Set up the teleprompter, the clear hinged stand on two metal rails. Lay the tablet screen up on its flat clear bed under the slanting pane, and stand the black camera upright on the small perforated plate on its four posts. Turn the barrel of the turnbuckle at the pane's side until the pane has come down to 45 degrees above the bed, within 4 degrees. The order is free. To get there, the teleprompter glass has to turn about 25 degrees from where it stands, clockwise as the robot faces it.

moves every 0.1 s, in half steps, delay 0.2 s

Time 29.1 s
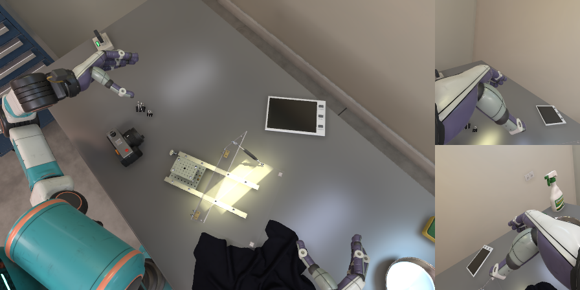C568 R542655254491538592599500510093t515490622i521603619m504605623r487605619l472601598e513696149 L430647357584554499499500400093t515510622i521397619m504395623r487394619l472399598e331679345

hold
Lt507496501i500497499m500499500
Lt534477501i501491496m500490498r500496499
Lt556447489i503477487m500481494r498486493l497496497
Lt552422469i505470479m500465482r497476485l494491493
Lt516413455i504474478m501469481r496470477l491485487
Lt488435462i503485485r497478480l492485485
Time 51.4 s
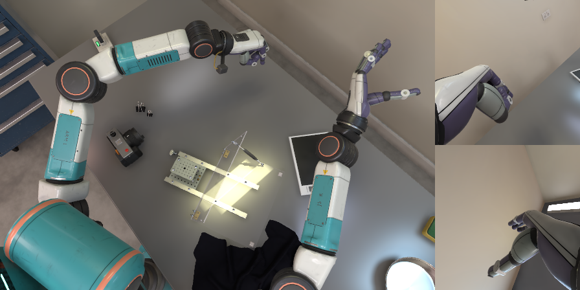C568 R585635343588465531463489592093t517490623i521603619m504606623r487607619l471603598e523664229 L516678385538593501415535462000t522455580i518450619m506464587r491469578l480468571e400645350

R476522520485484502500t498510500i500492502m500490500r500490500l500493503
R465532530477476503500t499511500i500492502m500489500r500490500l501492504
R457540532475472503500t500511500i500492502m500489500r500490500l501492503
R456542527475472503500t500511500i500493502m500489500r500489500l500495502
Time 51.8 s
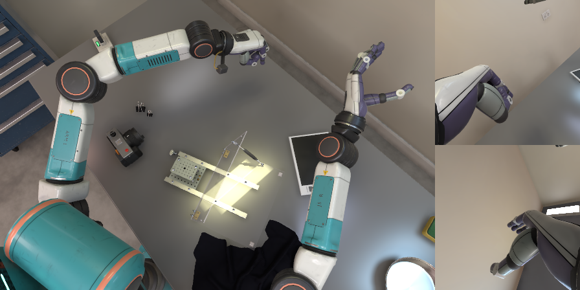C568 R582638346586468540456494590087t515496622i521598621m504599623r488598620l472597601e523664229 L516678385538593501415535462000t522455580i518450619m506464587r491469578l480468571e400645350

R456544522475472503500t500510500i500491501m500489500r500490500l500495502
R454544518474472505500t500508500m500495500r500496500l500495502
R449544514474472505500t500505500i500495500m500495500r500496500l500494502
R448544508475470503500t500503500i500495500r500497500l500497501e502506501
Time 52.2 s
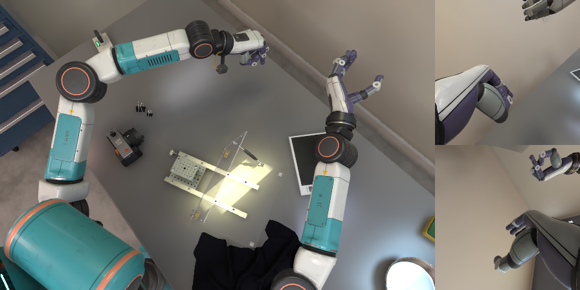C568 R572649353575480562438510578062t515510622i521588623m504585623r488585620l472589604e523664229 L516678385538593501415535462000t522455580i518450619m506464587r491469578l480468571e400645350

R461538499477474500500t500498500l500497501e503512499
R480526487480480490500t500499500
R486518473481480481500t500500499i500498500m500499500
R486526458477476472500t501513498i500492500m500496500
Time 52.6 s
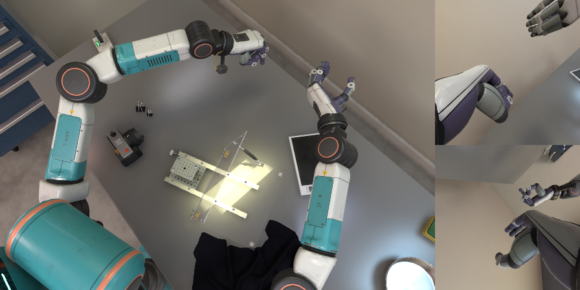C568 R561659356561495579423522560051t515514622i521581623m505580623r488581620l472584606e523665229 L516678385538593501415535462000t522455580i518450619m506464587r491469578l480468571e400645350

R488532451475472468500t500501500i499500500m499500500
R488536446472470469500t500507500i500497500m500498500
R489536444470470468500t499495501i500504500m500502500
R493536442471470466500
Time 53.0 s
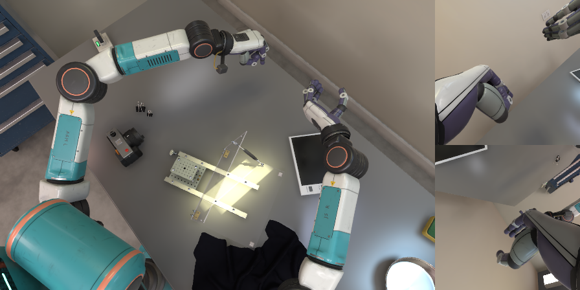C568 R558665348544499590421546540042t516520621i521576623m504578623r488581620l472582606e525665223 L516678385538593501415535462000t522455580i518450619m506464587r491469578l480468571e400645350

R497534440471470466500 L507504493
R501534437471470466500 L521514478500504500500
R502536436471470466500 L538526460500508500500
R506536433470470468500 L555536445500510500500e541508490
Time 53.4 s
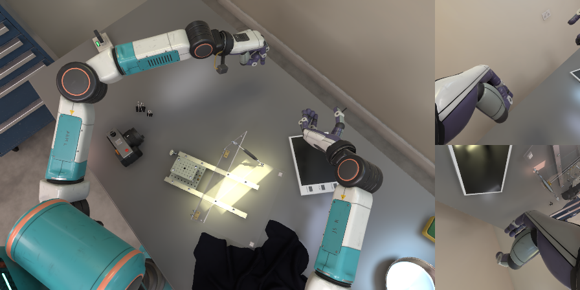C568 R556673337526509596429569513048t515517622i521579623m504579623r488581620l472582606e527663216 L516678385538592501415535462000t522455580i518450619m506464587r491469578l480468571e400645350

R510532431470470468500 L563542435501512498500e552504485
R513530428471470466500 L565544432501512498500
R515530429471470466500 L565544432500512500500
R518530429471470466500 L564544434500514500500
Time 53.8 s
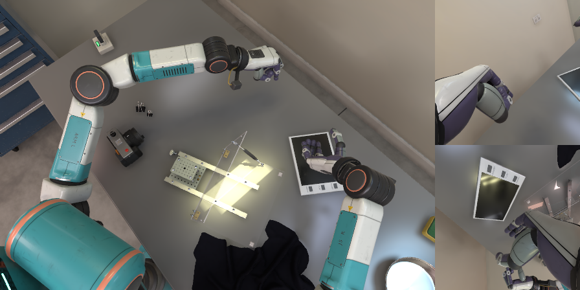C568 R556683320506528596452585478049t515516622i521580623m504580623r488581620l472582606e527660210 L528686373538592498412536468000t522455580i518450619m506464587r491469578l480468571e409647348

R519526430471470466500 L562544433501514498500
R522526429471472466500e497482475 L562544433501512498500
R521534438476476471500e497486475 L560544436500512500500e558530474
R518546452482480480500 L553550444500510500500
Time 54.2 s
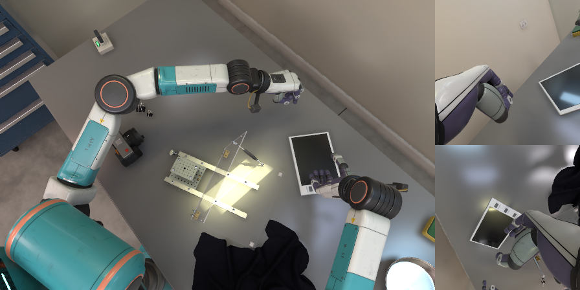C568 R560690303494548588484586452049t515516622i521580623m504580623r488581620l472582606e527658204 L543697358538592494409536478000t522455580i518450619m506464587r491469578l480468571e422653344

R509550473488488488500 L538548460501506498500
R504544490494496494500 L518542483
R498524499 L502524497498502499500
R497508501 L496510500
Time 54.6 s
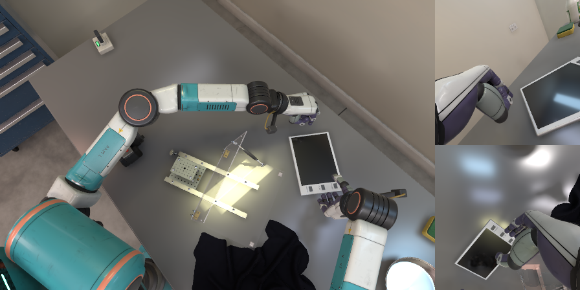C568 R563699293491560579505580440049t515516622i521580623m504580623r488581620l472582606e527658199 L554706346537593492408535484000t522455580i518450619m506464587r491469578l480468571e434661339

hold
hold
R499498497
hold
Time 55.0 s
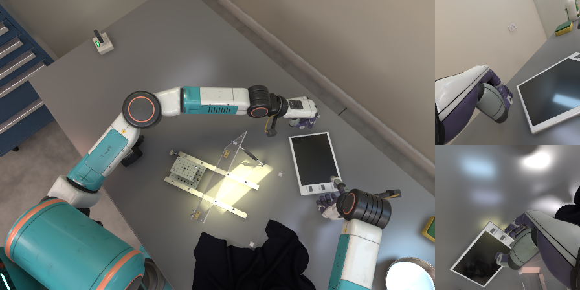C568 R564704293491562578507579439049t515516622i521580623m504580623r488581620l472582606e527659199 L555711346537592491408536485000t522455580i518450619m506464587r491469578l480468571e434664339

hold
R500518500 L498520499
R501538503 L497540501502498501500
R501540503 L499544502
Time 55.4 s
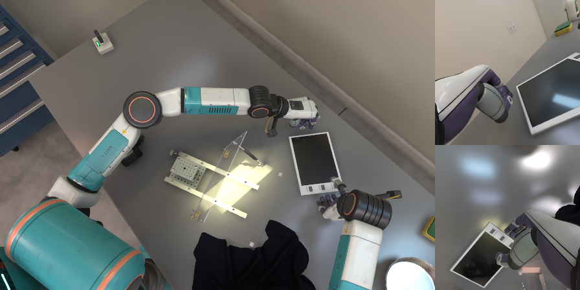C568 R564704292491562578507579439049t515516622i521580623m504580623r488581620l472582606e527659199 L555711345537592491408536485000t522455580i518450619m506464587r491469578l480468571e434664339

R500528500 L500530500
R498512499 L498516499
R498506499
Ri500502500
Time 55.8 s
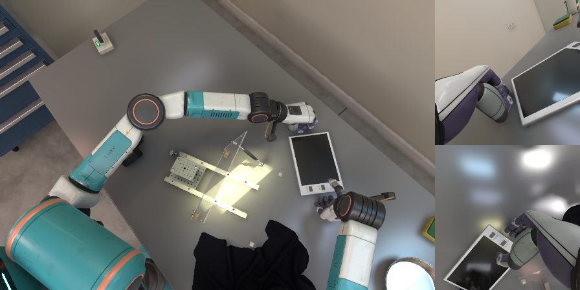C568 R564711293491562578506579439049t515516622i521580623m504580623r488581620l472582606e528662199 L555719345537593492408535485000t522455580i518450619m506464587r491469578l480468571e435667339

Ri500503500
R498502503500502500500i500504500m499502501
R499504513500514500500i500505500m499503501
R497504524500526500500i500505500 L498510499
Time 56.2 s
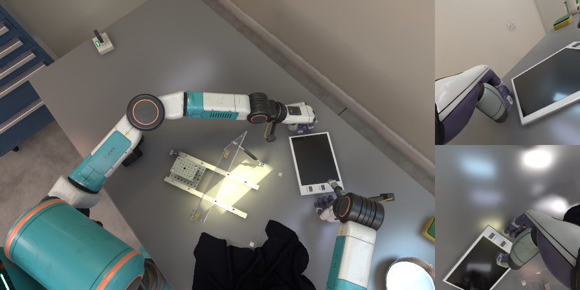C568 R564712292492562578507579439048t515515622i521577623m504578622r488580620l472582606e528663199 L555719345537592492408536485000t522455580i518450619m506464587r491469578l480468571e435667339

R496504526499528502500i500506500 Li500501500
R497504524500526500500 Li500502499
R499504521502516501500m500503501 L500510500
R497506520i500506500m500502501
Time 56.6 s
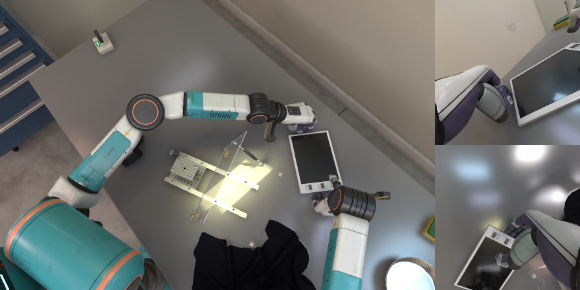C568 R564712296506562578496578438049t515515622i521578623m504580623r488581620l472582606e528661201 L555719345538592492408536485000t522455580i518449620m506464587r491469578l480468571e435667339

R498500515505500499500i500505499m500501500 Li500501500
R498494511513500498500r500497499 Li499500500
R499490506522500499500 Li500501500
R497486501527500498500m500498500 Li500504499
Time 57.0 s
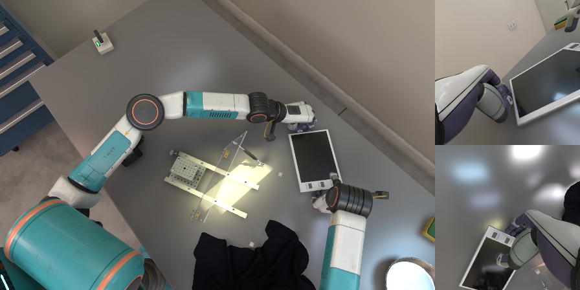C568 R564711297509561579493579439052t515515622i521582623m504583623r488584620l472582606e528661203 L555719346538592492408536485000t522455580i517448620m506464587r491469578l480468571e435667339

R498480499531502500500i500498501m500496501r499494500 Li501505498
R498472499531502503500i500496501m500494500 Li501505498
R499468502532502505500m500492500r499493500 Li501506498
R500468504531504507500m500490499r500492500e498506461 Li501508497
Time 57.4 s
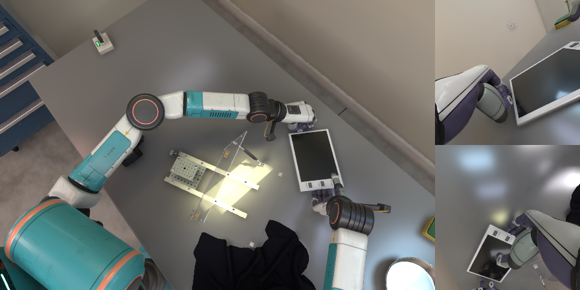C568 R564708296510546588493589455055t515515622i521583623m504587624r488584619l472582606e528663193 L555719346538592492408536484000t522455580i517448620m506464587r491469578l480468571e435667339

R500468507530508509500m500490499e495508466
R499466509530508509500m500489499r500499500e498514473 Li501506498
R498468511531510507500m500489499r500503500e495516469 Li501506498
R497468512531512507500r500504500e496516472
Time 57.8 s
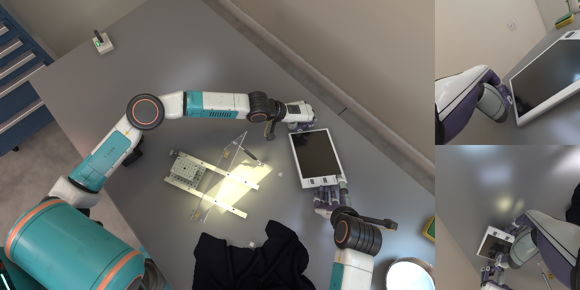C568 R565701295512528595486596474052t515515622i521580623m505583623r487576619l472582606e528666185 L555719347538592492408536484000t522455580i517449620m506464587r491469578l480468571e435667339

R494472513531512507500e495512474 Li501507497
R495474511530514504500m499502501r500503500
R498472503528516501500m499505501r500501500
R495474501527514498500m500506501 L497510493i500504499
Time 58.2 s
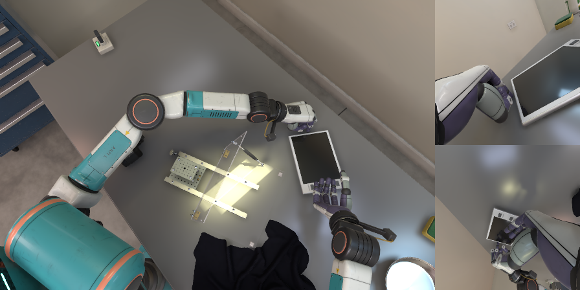C568 R564694297519508598480598496047t515515622i521580623m504574622r487580619l472582606e527669179 L555719346538592492408536484000t522455580i518451619m506464587r491469578l480468571e435667339

R494476506526512495500 Li500502499
R495480509524508491500 L498510499i500503499
R500492507518490494500 L497510501
R507508504510472499500 L499510502
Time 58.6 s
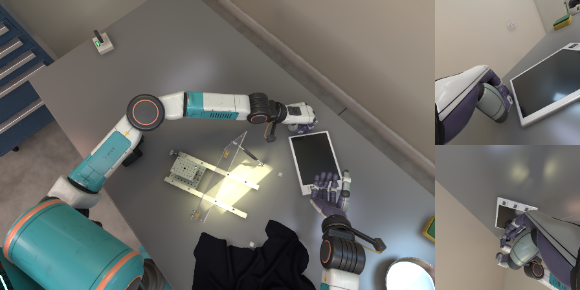C568 R563688298529487595484597518050t515515622i521580623m504580623r487581619l472582606e525670173 L555719345538592492408536485000t522455580i518453618m506464587r491469578l480468571e435667339

R512510500509466501500
R510502504509464501500 Li500503499
R508500502508464498500 L497510501i500502499
R507502504508464498500 Li500501499
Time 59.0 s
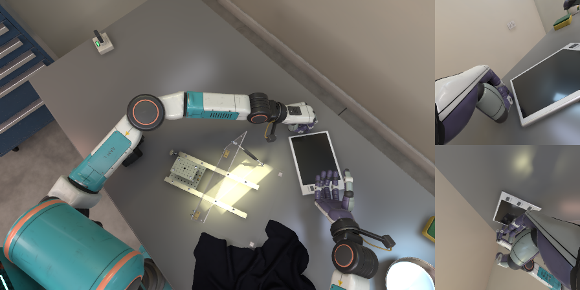C568 R564688299510479597480595523050t515515622i521580623m504580623r487581619l472582606e526677174 L555719345538592492408536485000t522455580i518453618m506464587r491469578l480468571e435667339

R509502505509466501500 Li500500499
R507500507509466501500
R507500507507464500500 Li499498501
R506500506507466497500 Li500502500
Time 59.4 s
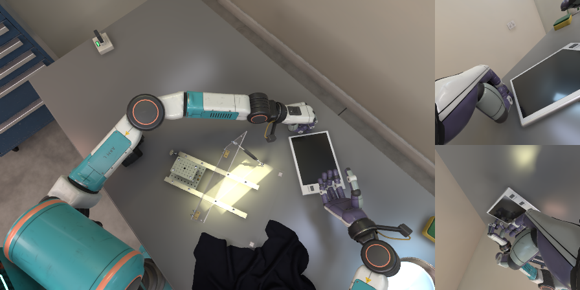C568 R565688299487473595474594523050t515515622i521580623m504580623r487581619l472582606e528684183 L555719345538592492408536485000t522455580i518452618m506464587r491469578l480468571e435667339

R503496502507472488500 Li499499500
R499492497505480477500 Li500503498
R497490498502490473500 Li501504498
R496494500501498475500 Li500501500
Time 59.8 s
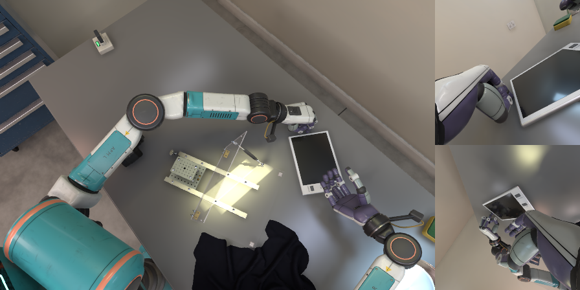C568 R565688300462469587472594521050t515515622i521580623m504580623r487581619l472582606e530686196 L555719345538592492408536485000t522455580i518453618m506464587r491469578l480468571e435667339

R495502501500514481500 Li501505498
R492504505500528493500e497498440 Li500504498
R493506503500528500500e496496446 Li501505498
R495506504500522500500
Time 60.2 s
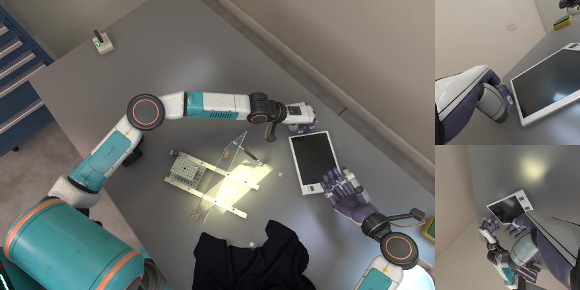C568 R564687300459476588491597522050t515515622i521580623m504580623r487581619l472582606e530684194 L555719345538592492408536485000t522455580i518453618m506464587r491469578l480468571e435667339

R494506506499520502500
R494506506501518503500 Li501507497
Li501508496
R499502502500502500500 Li502509496
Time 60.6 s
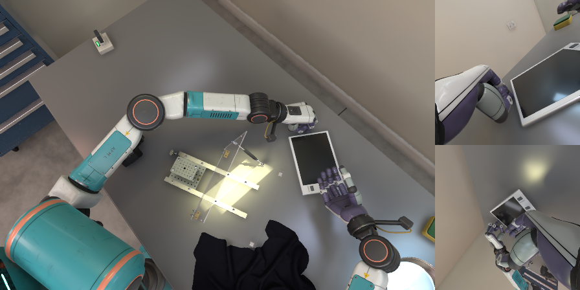C568 R563689301476476594494597523050t515515622i521580623m504580623r487581619l472582606e529684184 L555719345538592492408536485000t522455580i519453618m506464587r491469578l480468571e435667339

Li502508496
hold
hold
hold
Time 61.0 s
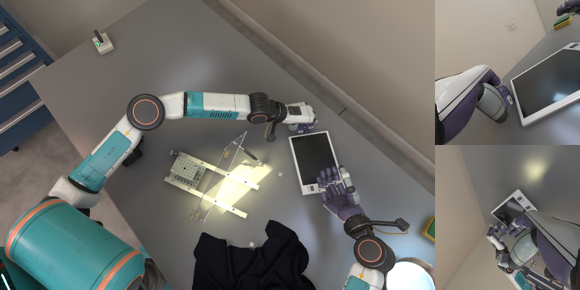C568 R563689301478475594495597524050t515515622i521580623m504580623r487581619l472582606e528684183 L555719345538592492408536485000t522455580i519458616m506464587r491469578l480468571e435667339

R500500500
R502502501
hold
Li501504498
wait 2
R495500509485508498500
R492500516470516496500
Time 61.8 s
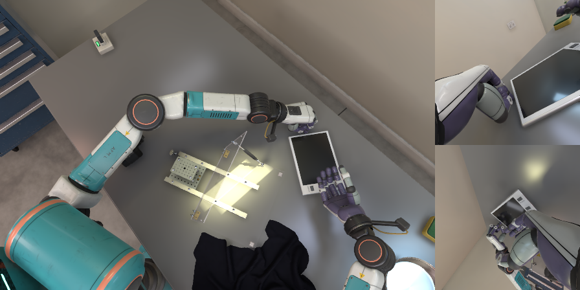C568 R563689302478475594495597524050t515515622i521580623m504580623r487581619l472582606e528684183 L555719345537592492408536485000t522455580i519458616m506464587r491469578l480468571e435667339

R492498521468516495500 Li501503498
R495502520468512495500
R497504520465508495500
R498502522467504496500
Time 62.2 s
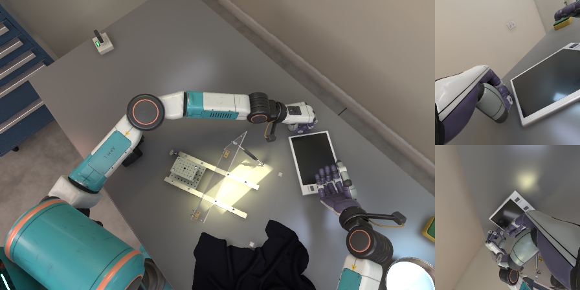C568 R562690305486492599499600508050t515515622i521580623m504580623r487581619l472582606e529676185 L555719345537592492408536485000t522455580i519458616m506464587r491469578l480468571e435667339

R497502524467500496500
R498504522466500498500
R498500518467500496500
R497498512467500496500
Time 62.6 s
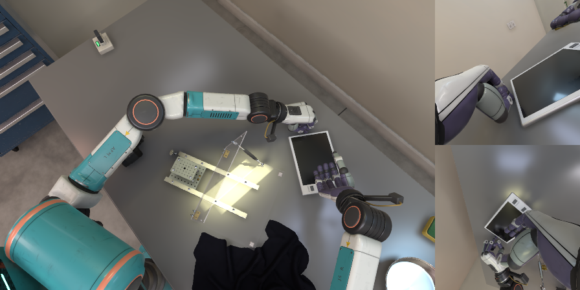C568 R562692309489518598502598482050t515515622i521580623m504580623r487581619l472582606e529668195 L555719345537592492408536485000t522455580i519459615m506464587r491469578l480468571e435667339

R498496511467500496500 Li501504498
R498496511470500496500
R498498508480500497500
hold
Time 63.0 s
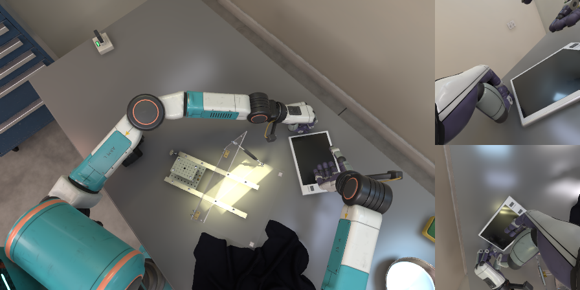C568 R562693312490542590504591458050t515515622i521580623m504580623r487581619l472582606e527660209 L555719345537592492408536485000t522455580i519459615m506464587r491469578l480468571e435667339

Li501504498
hold
R502500497 Li501504498
R504508482496500500500e500494488
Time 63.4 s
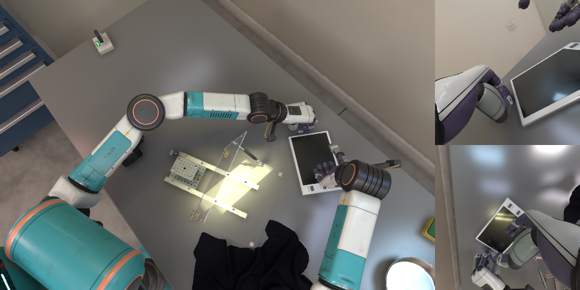C568 R562693313490550586505587450050t515515622i521580623m504580623r487581619l472582606e526658214 L555719346537592492408536485000t522455580i519459615m506464587r491469578l480468571e435667339

R507516462491498499500
R510522438489498498500
R514534424487498499500
R513544433487496499500
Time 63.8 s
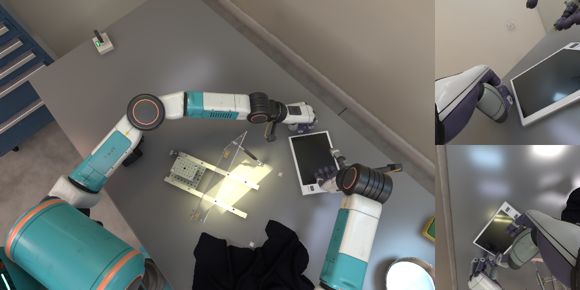C568 R562695308490553584506585447050t515515622i521580623m504580623r487581619l472582606e526658211 L555719346537592492408536485000t522455580i519459615m506464587r491469578l480468571e435667339

R509552451488496500500
R504554474493498500500
R500548496
R500534504
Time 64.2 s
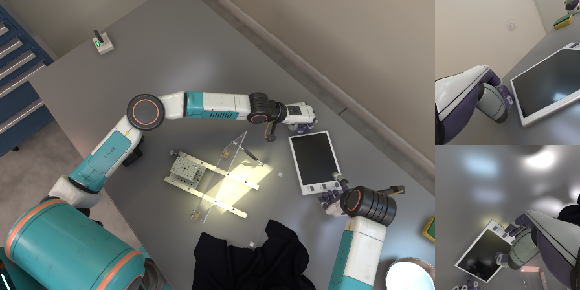C568 R565703295489560579508580441050t515515622i521580623m504580623r487581619l472582606e528661201 L555719345537592492408536485000t522455580i519459615m506464587r491469578l480468571e435667339

R498522503500502500500
R498510511500514500500
R497506520500526500500 Li501503499
R495506527500530500500i500504500
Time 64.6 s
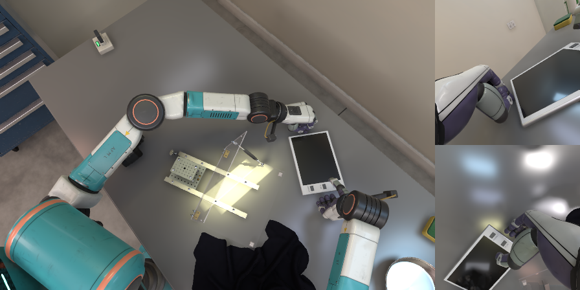C568 R565712293489561578508579439048t515515622i521578623m504579623r487581619l472582606e528664200 L555719345537592492408536485000t522455580i519459615m506464587r491469578l480468571e435667339

R496506526500526500500i500505500e498488522
R496506526500514500500i500506500m499503501
R497506524
Ri501505499 Li501503498
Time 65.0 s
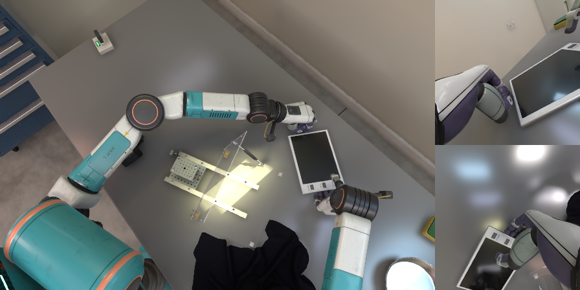C568 R565712296504562579497579438048t515515622i521577623m505579622r487581619l472582606e528662203 L554719346537592492408536485000t522456580i519459615m506464587r491469578l480468571e435667339

R497508517503502502500i501505499r500497501
Li500501499
hold
R496510514507500500500m498500501r501496500
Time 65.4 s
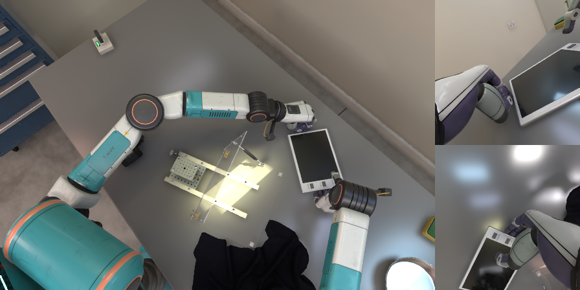C568 R566712298507563577495578437050t515515622i521579623m505581622r487583619l472582606e528661205 L554719347537592492408536485000t522455580i519459615m506464587r491469578l480468571e435667340

R495510511514500499500i500504500r501495500 Li500501500
R495508509522500499500
R496508507524502498500m498500502r500495500
R496506510523502500500m498499502r500495500
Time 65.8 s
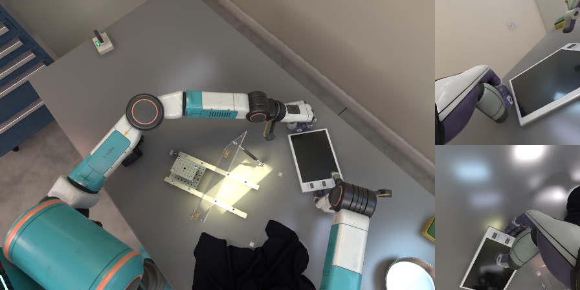C568 R565712298507560579495580440050t515515622i521580622m504581622r488582620l472582606e528662203 L554719347537592492408536485000t522455580i519458616m506464587r491469578l480468571e435668340

R496502510521500501500 Li500500499
R495498511519500500500i500504501r500495499 Li500500499
R495492511520500498500 Li500499500
R495488511521500501500i500502500
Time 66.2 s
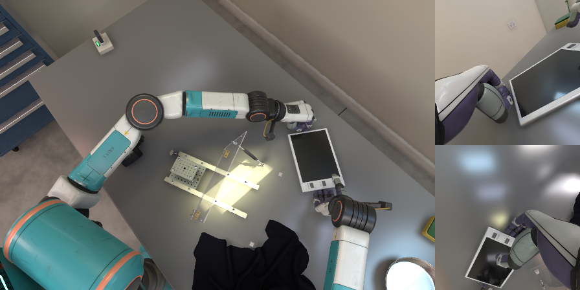C568 R565711296508549587496587451051t515515622i521581622m504581623r488581620l472582606e528664195 L554719347537592492408536485000t522455580i519458616m506464587r491469578l480468571e435667340

R495480511518502504500i500499500m499496500
R498472511517504506500i500497500m499493499 Li500501500
R499468513518504509500i500497500m499491499
R499472513515504509500m500489498 Li500502499
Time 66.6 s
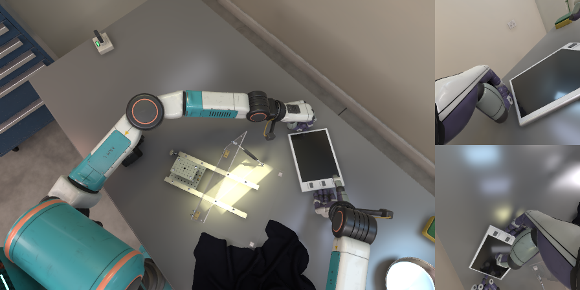C568 R565709296507540591495592460055t515515622i521583623m503586625r488582619l472582606e528666190 L554719347537592492408536484000t522455580i519458615m506464587r491469578l480468571e435667340

R499480513513502506500m500485498r500502500
Rm500483498r500504501
Rm499484498
Rm499486499
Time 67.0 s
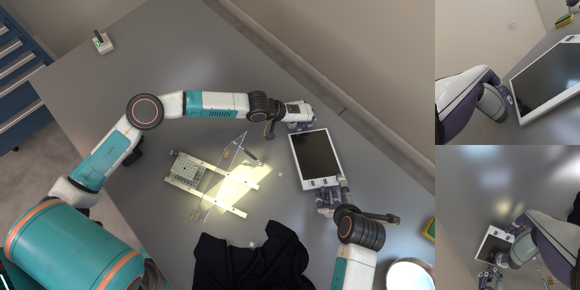C568 R566704296507534594490594467054t515515622i521580623m504587623r488577619l472582606e528667187 L554719347537592492408536485000t522455580i519458616m506464587r491469578l480468571e435667340

R495496516505502503500m499486499 Li501503499
R500494516506502513500r499504500
R502494515510502522500m499487499
R503492514515500526500r499505500 Li500502499
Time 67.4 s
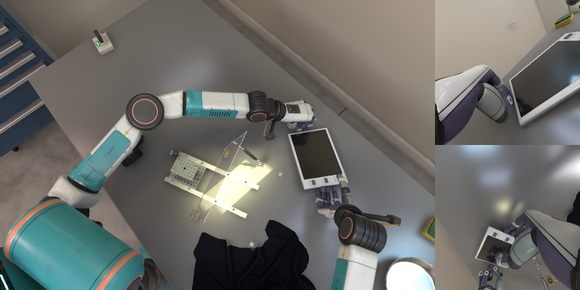C568 R566703295507534594489594467051t515515622i521580623m504581622r488577619l472582606e528667187 L554719347537592492408536485000t522455580i519458615m506464587r491469578l480468571e435667340

R502492515517496527500r500505500
R502490515519492523500m500492499r500506500 Li501502499
R503492511520492517500m500503501r500503500 Li501498501
R504490500520498510500i500499500m501509501r500499500 Li500498501
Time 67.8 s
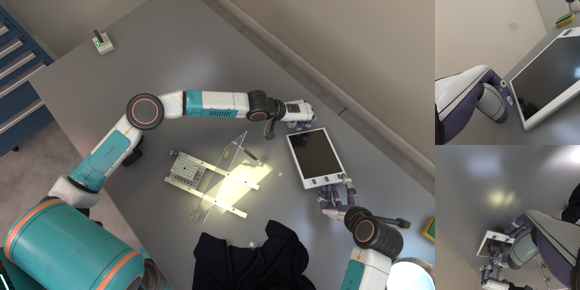C568 R567702296500528596473592473047t515515622i521582623m503572622r487580619l472582606e529670190 L554719347537592492408536485000t521456580i519463613m506464587r491469578l480468571e435668340

R502488497520502503500m501510501 Li499498501
R499492497513500498500r500498500 Li499497502
Li499500501
hold
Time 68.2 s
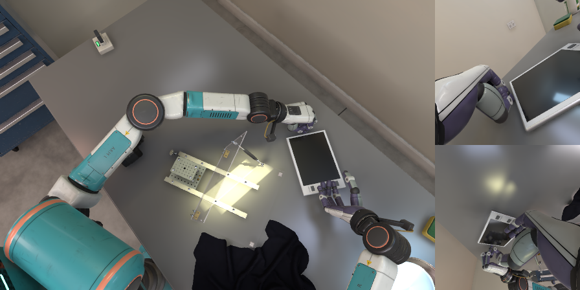C568 R567700297495516599466592483048t515515622i521581623m504576622r487582619l472582606e529674189 L555719346537592492408536485000t522455580i520461614m506464587r491469578l480468571e435667339

hold
R500500500495498497500 Li498498500
R501500498488494493500 Li498497501
R499502497482490487500 Li497496501
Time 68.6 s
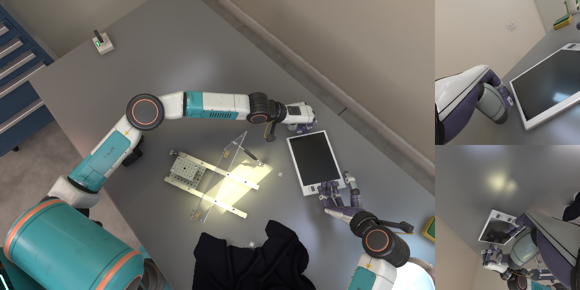C568 R567699297495512599467593487050t515515622i521580623m504580623r487581619l472582606e529674188 L555719345537592492408536485000t521457581i519459616m506464587r491469578l480468571e435667339

R500502496478488482500 Li497496501
R501502494476486481500e498470522 Li496496501
R499502495475486480500 Li496495501
R499502495475488480500 Li497497500
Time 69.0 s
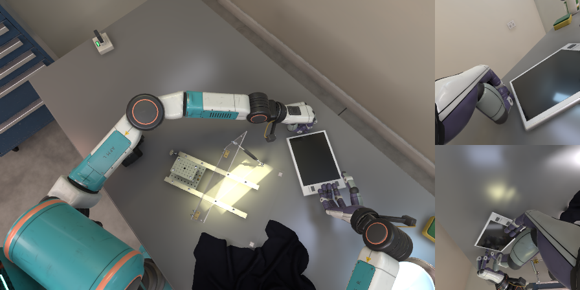C568 R567700296490525596477594473050t515515622i521580623m504580623r487581619l472582606e529671191 L555719345537592492408536485000t521457580i519457617m506464587r491469578l480468571e435667339

R500500496475488483500 Li497497500
R500502496475486483500 Li496496501
R498506496476486481500 Li495495501
R497520498478488482500
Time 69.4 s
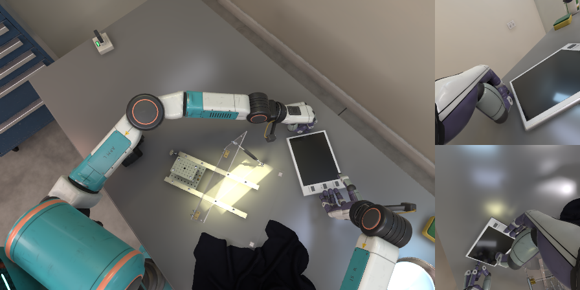C568 R566701294486545588494589454050t515515622i521580623m504580623r487581619l472582606e529665197 L555719345537592492408536485000t522456580i518454617m506464587r491469578l480468571e435667339

R499534502482492487500 Li496496501
R498542503490496494500 Li497499500
R498540503497498498500 L500510500i496496501
R502530501 Li498501500
